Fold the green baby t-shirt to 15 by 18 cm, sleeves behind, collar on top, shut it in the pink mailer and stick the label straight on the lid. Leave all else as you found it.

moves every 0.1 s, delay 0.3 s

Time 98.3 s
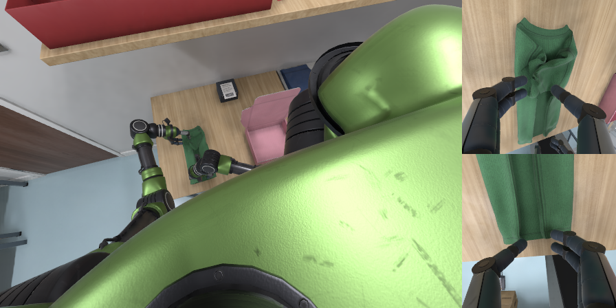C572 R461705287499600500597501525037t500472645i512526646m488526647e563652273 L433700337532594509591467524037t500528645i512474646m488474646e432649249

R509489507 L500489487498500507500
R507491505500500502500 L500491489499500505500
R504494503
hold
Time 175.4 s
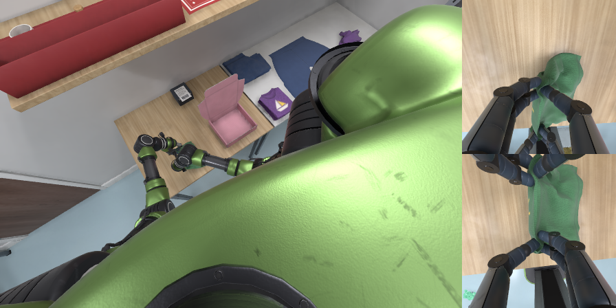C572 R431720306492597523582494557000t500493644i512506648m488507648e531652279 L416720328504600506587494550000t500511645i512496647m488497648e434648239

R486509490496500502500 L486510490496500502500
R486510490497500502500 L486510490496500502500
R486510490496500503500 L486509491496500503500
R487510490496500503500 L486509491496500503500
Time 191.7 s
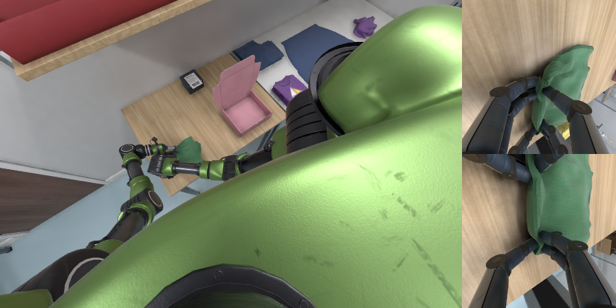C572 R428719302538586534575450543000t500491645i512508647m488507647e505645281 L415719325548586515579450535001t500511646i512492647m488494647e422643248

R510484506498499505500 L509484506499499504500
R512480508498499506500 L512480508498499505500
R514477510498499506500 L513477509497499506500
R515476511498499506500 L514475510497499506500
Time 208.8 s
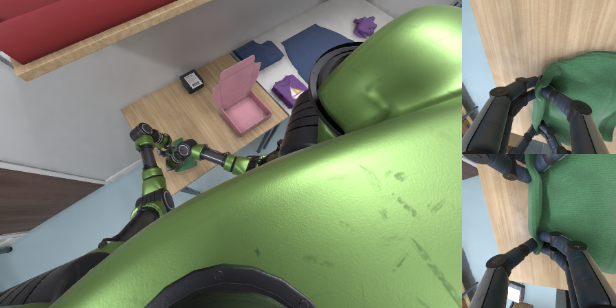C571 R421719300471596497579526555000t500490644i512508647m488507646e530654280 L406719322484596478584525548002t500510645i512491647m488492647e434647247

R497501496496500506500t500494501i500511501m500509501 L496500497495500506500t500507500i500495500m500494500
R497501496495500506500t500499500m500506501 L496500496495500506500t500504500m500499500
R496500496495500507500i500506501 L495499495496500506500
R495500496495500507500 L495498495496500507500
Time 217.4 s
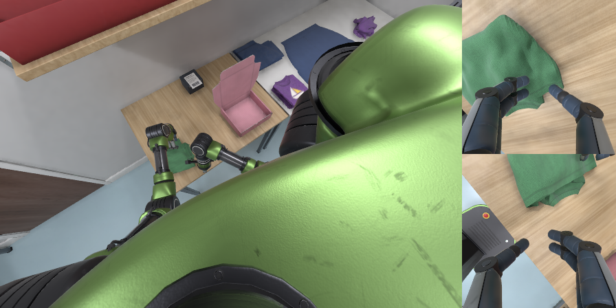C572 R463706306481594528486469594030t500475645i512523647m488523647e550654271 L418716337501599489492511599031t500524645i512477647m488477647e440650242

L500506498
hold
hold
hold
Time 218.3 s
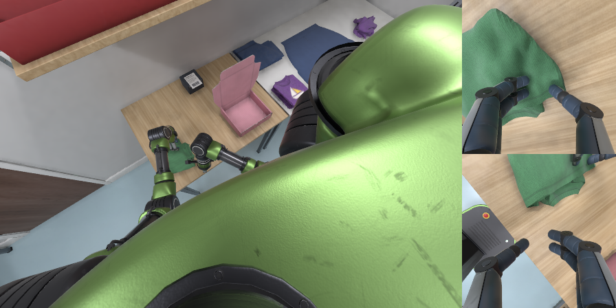C572 R463706306481594528486469594030t500475645i512523647m488523647e550654271 L417721337501599489492511599030t500524645i512477646m488477647e440650243

L500499497t500495500i500505500m500505500
L500499497t500495500i500505500m500505500
L500500497t500495500i500505500m500505500
L501500496t500495500i500505500m500505500
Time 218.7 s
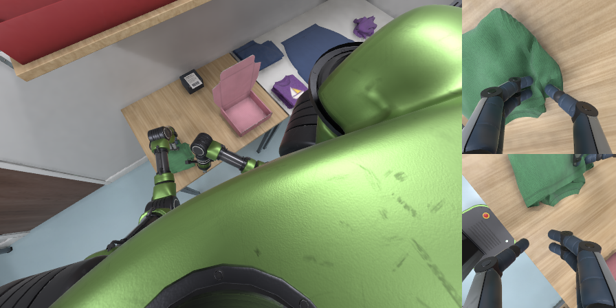C572 R463706306481594528486469594030t500475645i512523647m488523647e550654271 L417721336501599489492511599017t500517645i512483647m488483647e440650242

L501500496t500495500i500505500m500505500
L501500496t500495500i500505500m500505500
L501500496t500495500i500505500m500505500
L501500496t500494500i500506500m500506500
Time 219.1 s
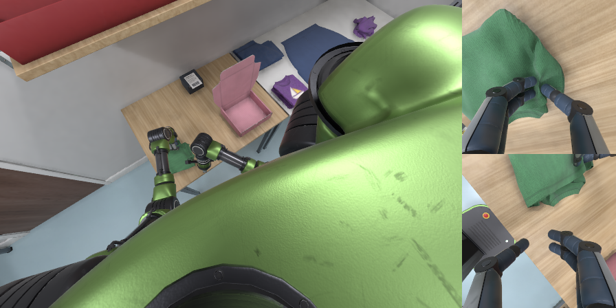C572 R463706306481594528486469594030t500475645i512523647m488523647e550654271 L417721335501599489492511599006t500511645i512489647m488489647e440650241

L501500496t500498499i500507499m500507499
Li500508499m500508499
L500500497t500490496i500506497m500506497
Lt500480491i500512494m500512494
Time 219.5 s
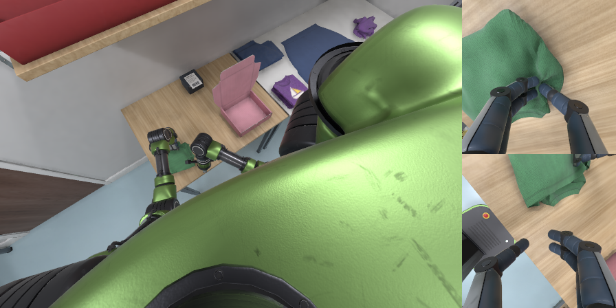C572 R463706306481594528486469594030t500475645i512523647m488523647e550654271 L417721334501599489492511599000t500509647i512492648m488491647e441651240

Lt500471484i500518489m500519489
Lt500471482i500521488m500522488
Lt500471483
hold
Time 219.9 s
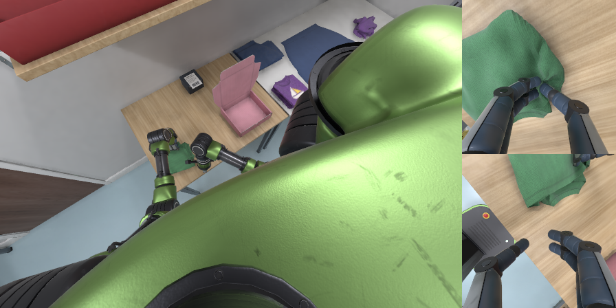C572 R463706306481594528486469594030t500475645i512523647m488523647e550654271 L417721333501599489492511599000t500509647i512495648m488493648e441651239

Li500520489
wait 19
L501498499
L501496498501500500500
L501493497
L501490495502500500500
L501487493m500521489
L502486492502500500500
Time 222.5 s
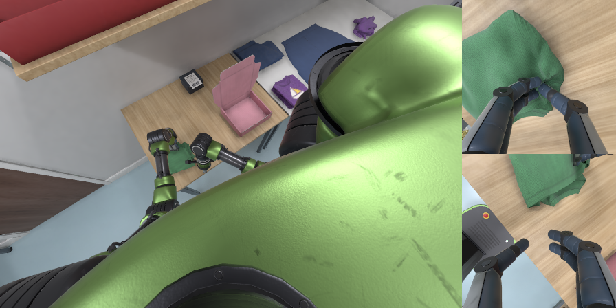C572 R463706306481594528486469594030t500475645i512523647m488523647e550654271 L418720333501599490492510599000t500507646i512495647m488494647e441651239

L502485491502500500500
L502487490502500500500
L502488489503500500500
L502488488
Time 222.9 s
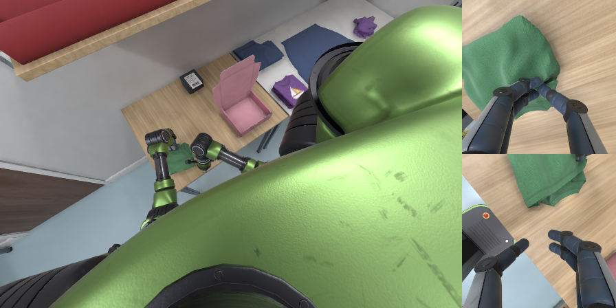C572 R463706306481594528486469594030t500475645i512523647m488523647e550654271 L418716331501600492492508599000t500506646i512495647m488494647e442652235

L502489486502500500500
L502489485502500501500
L502491484503500501500
L502491484
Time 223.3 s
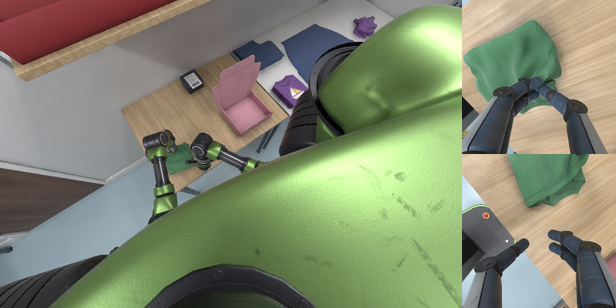C572 R463706306481594528486469594030t500475645i512523647m488523647e550654271 L418712328501600495492505600000t500506646i512495647m488494647e443653230

L502493485502500500500
L502494486
L502496489501500500500
L501497491501500500500
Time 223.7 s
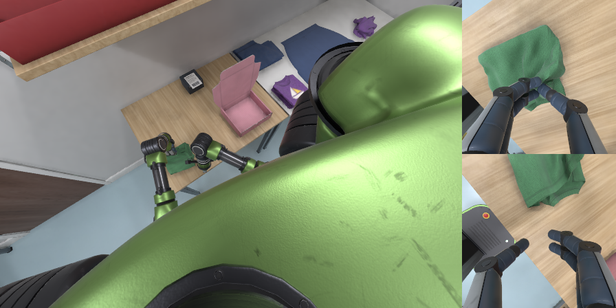C572 R463706306481594528486469594030t500475645i512523647m488523647e550654271 L419708322500600498492502600000t500506646i512495647m488494647e445654223

hold
hold
hold
L501499497
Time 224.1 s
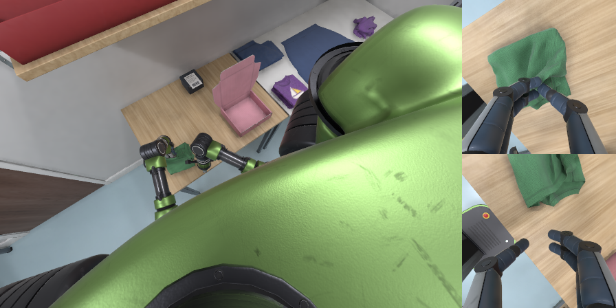C572 R463706306481594528486469594030t500475645i512523647m488523647e550654271 L419707318500600500492500600000t500506646i512495647m488494647e446654219

L501498495
L501497492
L501497491
L501497490
L501498491
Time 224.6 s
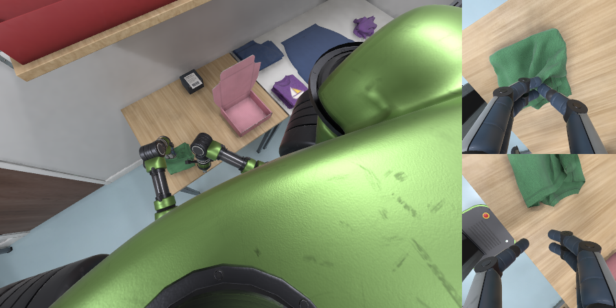C572 R463706306481594528486469594030t500475645i512523647m488523647e550654271 L419707318500600500492500600000t500506646i512495647m488494647e447654218

L501500494
L501502498
L502506501500499500500
L502510503
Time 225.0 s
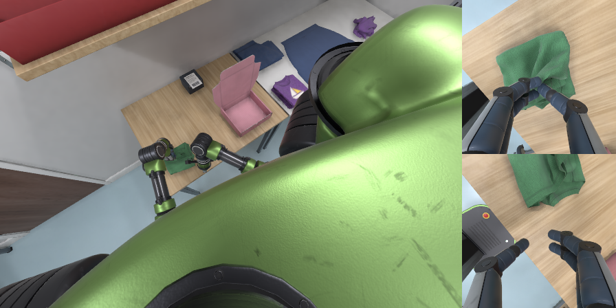C572 R463706306481594528486469594030t500475645i512523647m488523647e550654271 L419706315500600500492500600000t500506646i512495647m488494647e447654215

L502511505501498500500
L502511507502499500500
L502509509503499500500
L501508511503499500500
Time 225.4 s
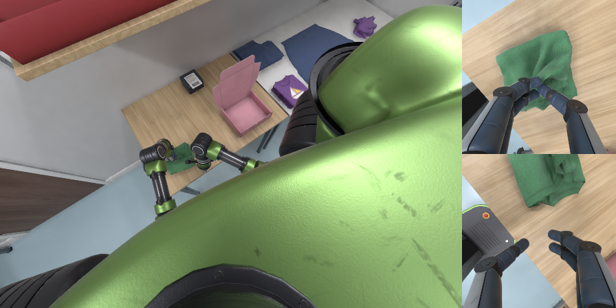C572 R463706306481594528486469594030t500475645i512523647m488523647e550654271 L420707314500600500492500600000t500506646i512495647m488494647e447654215

L501507514503499501500
L501507515503499501500
L501506516503499500500
L500506515503499500500
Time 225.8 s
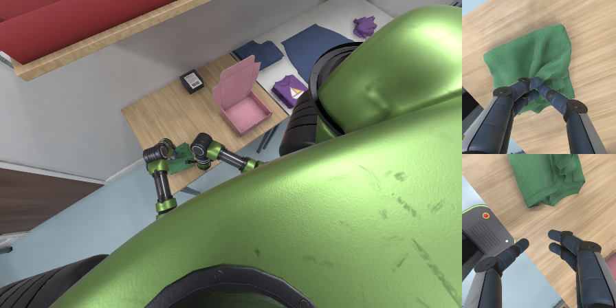C572 R463706306481594528486469594030t500475645i512523647m488523647e550654271 L420712318500600502490498599000t500506646i512495647m488494647e447654216

L500505513503500500500
L500505512504500501500
L500505510
L499504510503499500500
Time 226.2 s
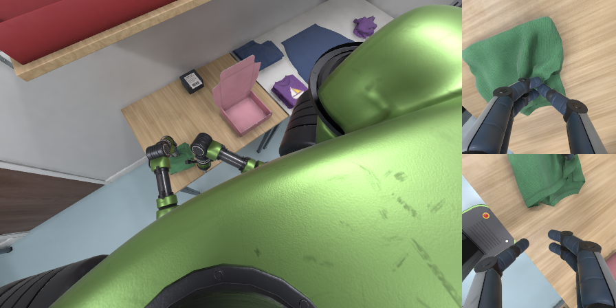C572 R463706306481594528486469594030t500475645i512523647m488523647e550654271 L420714324500600505489495599000t500506646i512495647m488494647e446654220

L499504510503499500500
L499504510504499500500
L500504508
L500502507503499500500t500474484
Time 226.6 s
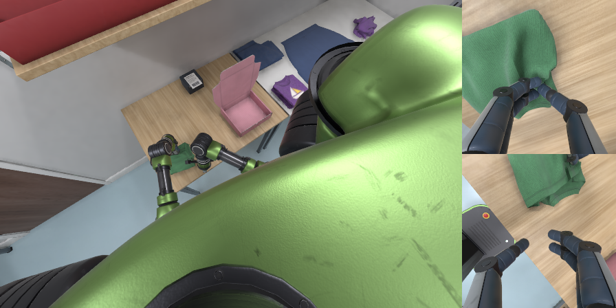C572 R463706306481594528486469594030t500475645i512523647m488523647e550654271 L420716327499600508489492599000t500506646i512495647m488494647e445654223

L500502505
L500501503
hold
hold
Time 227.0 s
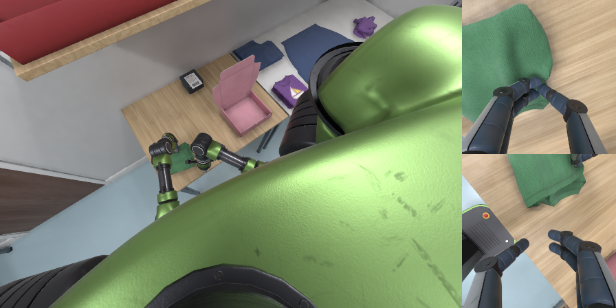C572 R463706306481594528486469594030t500475645i512523647m488523647e550654271 L420718331499599512487488598000t500506646i512495647m488494647e445654224

hold
L500499500501500500500t500477486i500517491m500518490
L501499501502500501500t500493494i500503496m500504496
L501500501504500501500t500511499i500487499m500489499
L501500502504500501500t500518500i500482500m500484500
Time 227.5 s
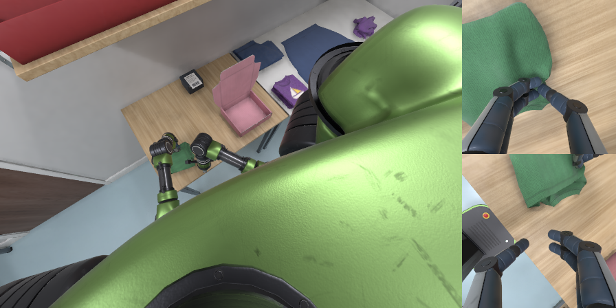C572 R463706306481594528486469594030t500475645i512523647m488523647e550654271 L420718332499599513487487598000t500506646i512495647m488494647e445654225

L501500502505500500500t500520501i500481501m500482501
L500499504506500500500t500510501i500490501m500490501
L500498504506500500500m500496500
L500497506506500501500i500500501
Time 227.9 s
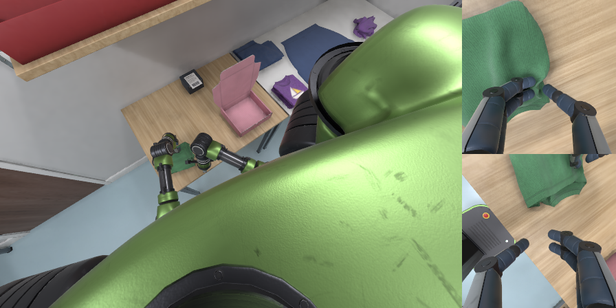C572 R463706306481594528486469594030t500475645i512523647m488523647e550654271 L420718333498598517487483598018t500518645i512483646m488483646e445654224

L500495507505500501500t500499500
L500493507504500501500i500501500
L499493506
L499494504502500500500
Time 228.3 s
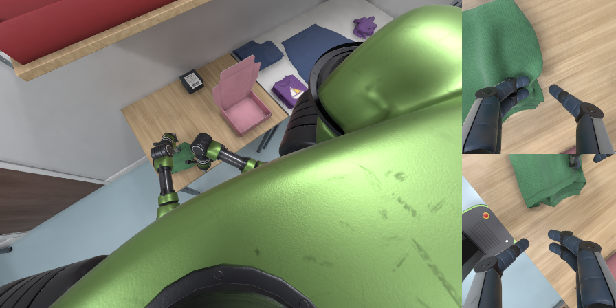C572 R463706306481594528486469594030t500475645i512523647m488523647e550654271 L420717335498597524487476596031t500525646i512476647m488477647e445654223

L500496502
hold
hold
hold
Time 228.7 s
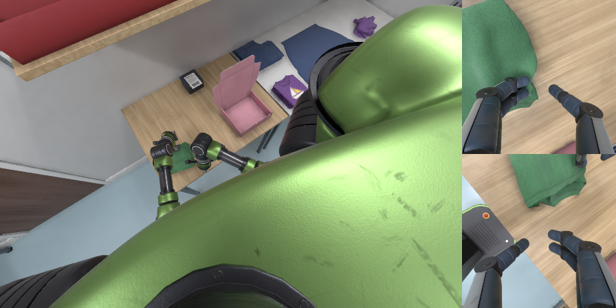C572 R463706306481594528486469594030t500475645i512523647m488523647e550654271 L419715338498596527487473595030t500524645i512477647m488477647e445654223

R499500499 L500497500499501500500
R497500499 L499495500498502500500
R494500499500499499500 L499491501496504500500
R491499499499498499500 L499489502495505501500
R489499498499497498500 L498487503493507501500
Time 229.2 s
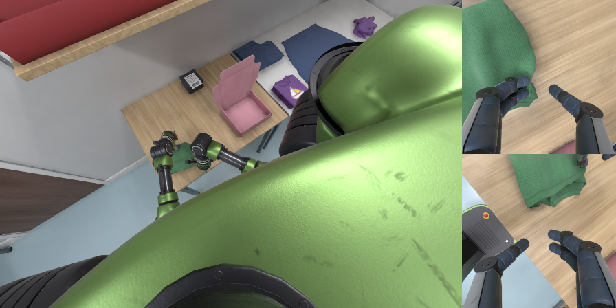C572 R463706306481594528486469594030t500475645i512523647m488523647e549654271 L419715338498596527488473595030t500524645i512477647m488477647e445654223

R487499498499497498500 L498486504492508501500
R487500498499497498500 L498486504492509501500
R486500498499497499500 L498488503492509500500
R487501498499497498500 L498490502493510499500
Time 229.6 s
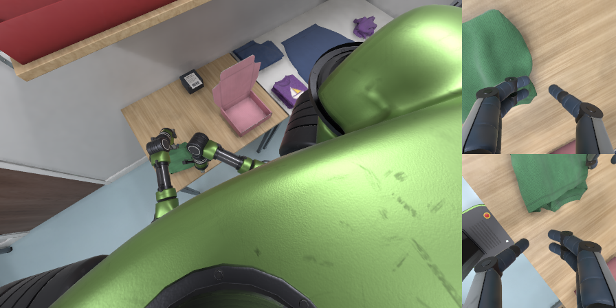C572 R459706305482595526483471594030t500475645i512523647m488523647e546654273 L419711339499598520495480598030t500524645i512477647m488477647e444654226

R486501498499497498500 L499490502494511498500
R487501499499497498500 L499491502495512498500
R487501499499497499500 L498491502495512498500
R487501500499496498500 L498492502495511498500
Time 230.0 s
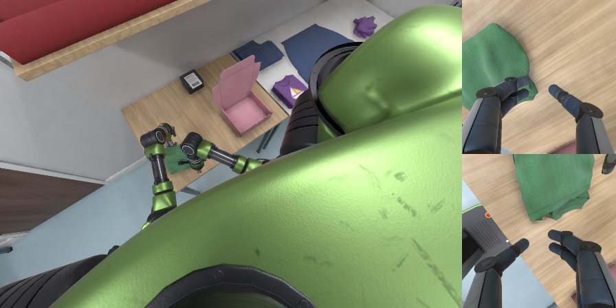C572 R455706305483595525480472594030t500475645i512523647m488523647e541654275 L418707340500599512505488599030t500524645i512477647m488477647e442652233

R487501500499496498500 L499491502495511499500
R487502500499496498500 L499493502495511498500
R488503500499497498500 L499493502495511498500
R488504500499496498500 L499494501495511498500
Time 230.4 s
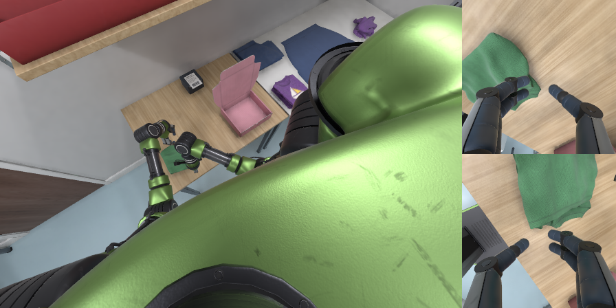C571 R450707305484596523474474593030t500475645i512523647m488523647e536654278 L418704340504600505519494598030t500524645i512477647m488477647e441651238

R488505500498496498500 L500494501495512498500
R488506500498496498500 L500495501495512498500
R489507501498496498500 L500495501495511498500
R490507501499497498500 L500496501496510499500
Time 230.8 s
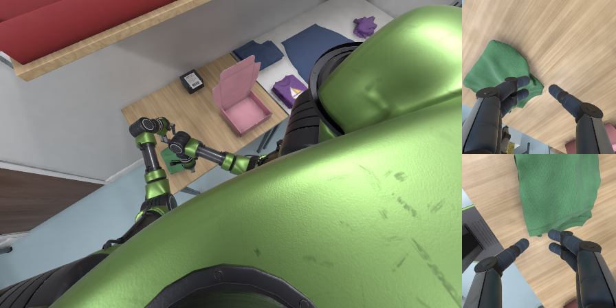C571 R445708305486597521469476592030t500475645i512523647m488523647e530654280 L417702341506600498533500595030t500524645i512477647m488477647e438649244

R492506501499497498500 L500497500497508499500
R493504500 L501499500497507499500
R496503500499498499500 L501499499498505499500
hold
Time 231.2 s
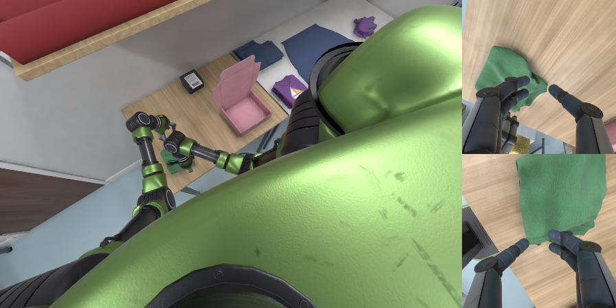C571 R441711305487598518464479591030t500475645i512523647m488523647e524653282 L417701341507599491545504589030t500524645i512477647m488477647e436647249

hold
hold
R500500500 L498499498
R500501500501501500500 L496499497
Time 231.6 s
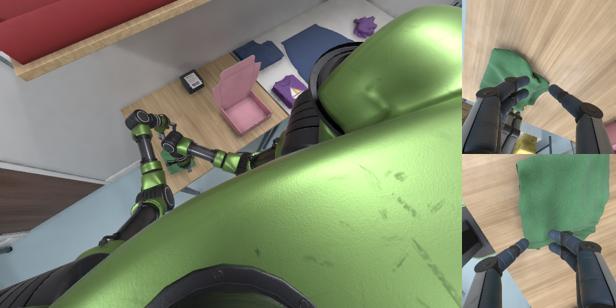C571 R440712306488598517462480590030t500475645i512523647m488523647e521652283 L417701341508599489550506586030t500524645i512477647m488477647e435646251

R499503500501502500500 L492499495502500499500
R499504500500503500500 L490500493
R499505500500503499500 L486500491503500499500
R499506500500503499500 L484500490504500499500
R498507500501504499500 L482499489504499499500
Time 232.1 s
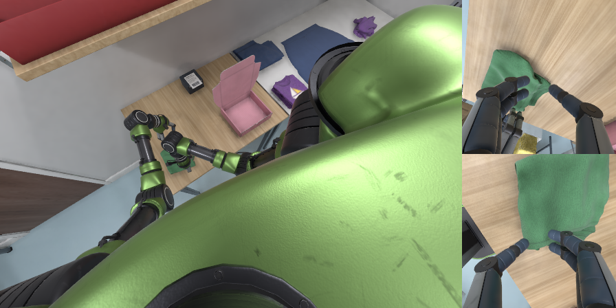C571 R439713306489598517463480591030t500475645i512523647m488523647e521652283 L416701341508599489550505586030t500524645i512477647m488477647e434646251

R498507500501504499500 L482499489504499499500
R498507500501504499500 L482499489504500499500
R498506500501504499500 L482500489504500498500
R498507500500504499500 L483500489504500498500
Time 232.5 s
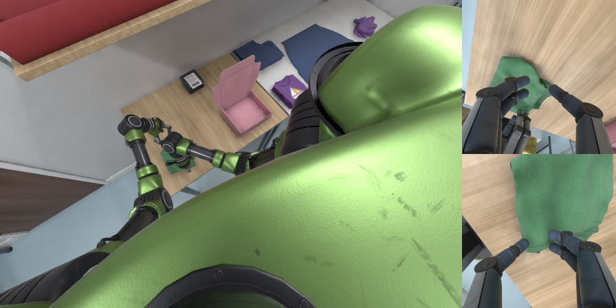C571 R439715306490598518466480592030t500475645i512523647m488523647e520652284 L410701338510599494550500587030t500524645i512477647m488477647e433647248

R499507500500504499500 L483499489504500499500
R499506500 L485499490503500499500
R499505500501503500500 L487499491503500499500
R499503500 L490499493
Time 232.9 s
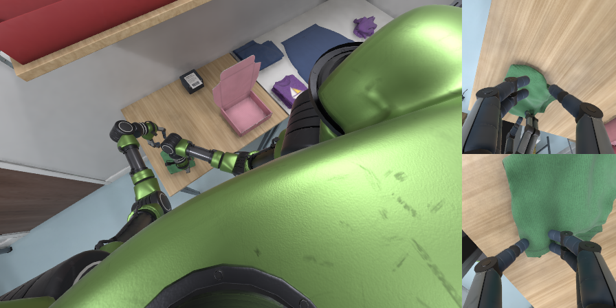C571 R438718306493598519471480593030t500475645i512523647m488523647e518651284 L403701334512599499550495587030t500524645i512477647m488477647e432648245

R500503500 L493499495502500500500
R501501500500501500500
R501501500
hold
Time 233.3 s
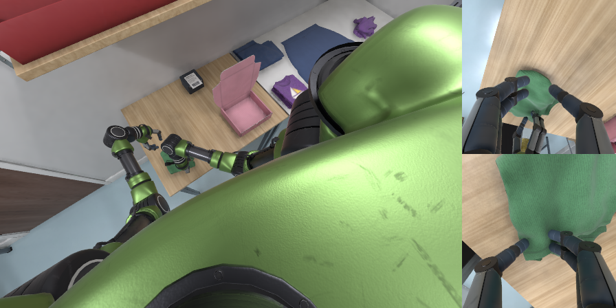C571 R437720307494598520474479594030t500475645i512523647m488523647e517651284 L399701331513599502550491586030t500524645i512477647m488477647e430648242

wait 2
Rt500504500i500495500m500496500
Rt500505500i500494500m500495500
Ri500494499m500495500
Rt500505500i500494499m500495500
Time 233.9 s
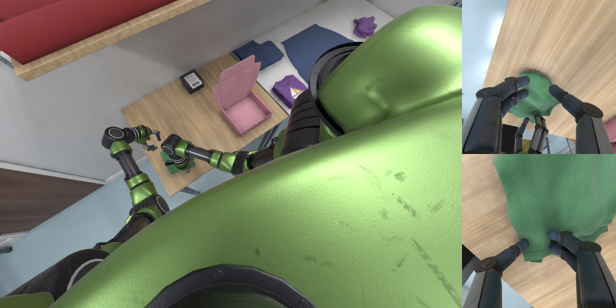C571 R437720307494598520475479595030t500475645i512523647m488523647e517651285 L397701331513599504550490586030t500524645i512477647m488477647e430648242

Rt500505500i500494500m500495500
Rt500505500m500495500
Rt500505500i500495500m500495500
Rt500505500i500494500m500495500
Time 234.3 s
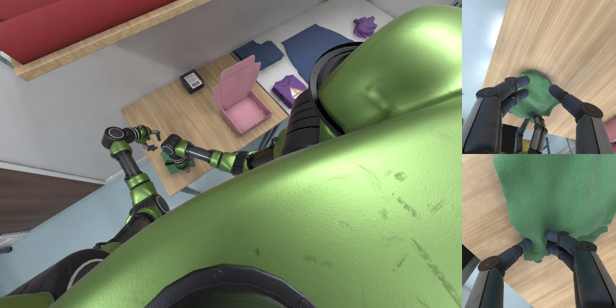C571 R437720307494598520475479595019t500481645i512516647m488518647e517651285 L397701331513599504550490586030t500524645i512477647m488477647e430648242

Rt500505500i500494499m500494500
Rt500505500i500493499m500494500
Rt500506499i500493499m500494499
Rt500507499i500493499m500493499
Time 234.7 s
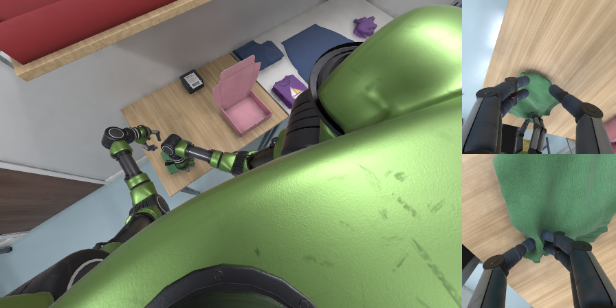C571 R437720307494598520475479595009t500486646i512512647m488513647e517651285 L397701331513599504550490586030t500524645i512477647m488477647e430648242

Rt500502499i500492499m500493499
Ri500497498m500493499
R501500500m500492499
Rt500513495i500489495m500491496
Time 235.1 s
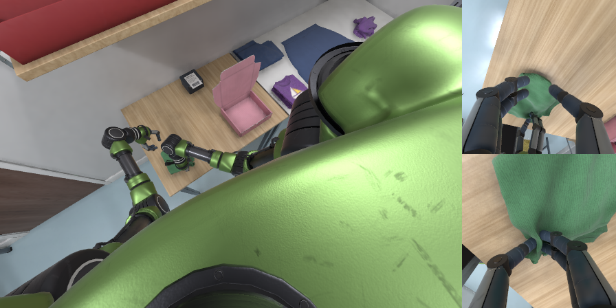C571 R437720307494598520475479595003t500489647i512509648m488509648e517651285 L397701331513599504550490586030t500524645i512477647m488477647e430648242

Rt500522489i500482492m500485491
Rt500529484i500477488m500479487
Rm500480488
Rt500527485m500480489
R501500500t500526485
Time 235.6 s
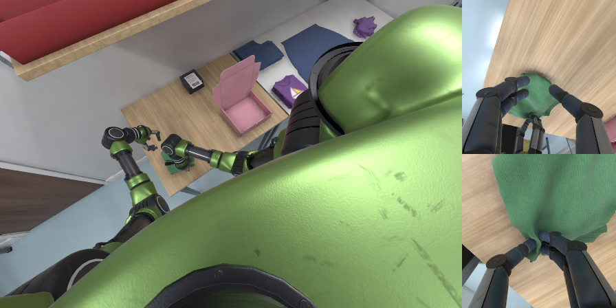C571 R437720307494598520475479595001t500489646i512507647m488506648e517651285 L397701331513599504550490586030t500524645i512477647m488477647e430648242

hold
R500500501
hold
R500500501
R500500501
R500499502
hold
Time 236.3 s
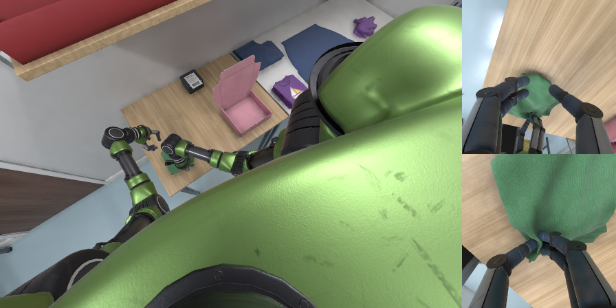C571 R437720307494598520475479595000t500490645i512507647m488506647e517651285 L397701331513599504550490586030t500524645i512477647m488477647e430648242

R501499502
R501500502
R500499502
hold
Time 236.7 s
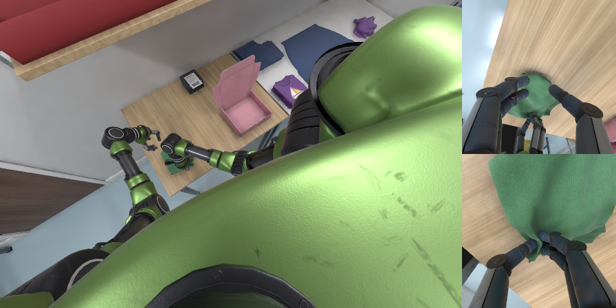C571 R437720308494598520475479595000t500490645i512507647m488506647e516651285 L397701331513599504550490586030t500524645i512477647m488477647e430648242

hold
R501500500
hold
hold
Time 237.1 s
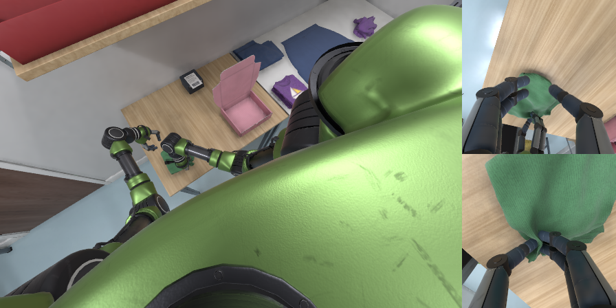C571 R437720309494598520475479595000t500490645i512507647m488506647e516651285 L397701331513599504550490586030t500524645i512477647m488477647e430648242

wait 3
R501500500
hold
hold
R500498500
R499495499
R498491499
R496488499i500478489
R494485500
R493484500
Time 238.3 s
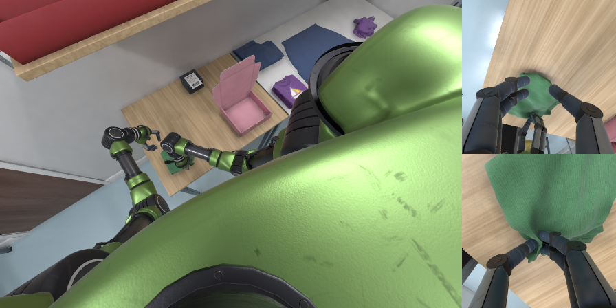C571 R436719309494598520475479595000t500490645i512507647m488506647e516651285 L397701331513599504550490586030t500524645i512477647m488477647e430648242

R491484501
R490485501
R489486501
R488487501500501500500
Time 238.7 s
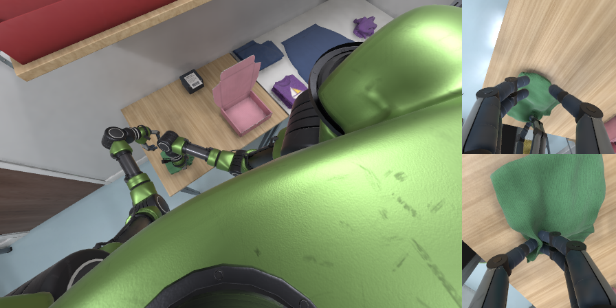C571 R434715309494598520475479595000t500490645i512507647m488506647e514650286 L397701331513599504550490586030t500524645i512477647m488477647e430648242

R487488501
R486489501500501500500
R486490501500501500500
R484490502
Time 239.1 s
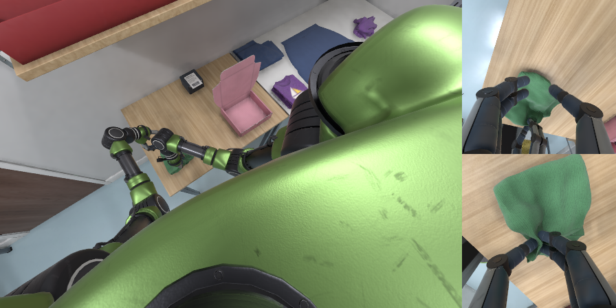C571 R430710309495598520475479595000t500490645i512506647m488506647e511649287 L397701331513599504550490586030t500524645i512477647m488477647e430648242

R483491502500501501500
R482492503
R484494502500501501500
R486494502
